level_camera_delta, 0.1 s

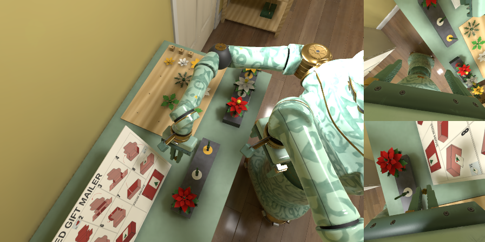R -53 804 259, -18 93 -33, -88 0 47, 13. L 203 624 210, 0 100 0, -24 0 97, 110. Base. Camera 1696, -3 89 45, 100 4 0

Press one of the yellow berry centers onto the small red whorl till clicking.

R521490450500503500493 L500500500500500500500 B500500500
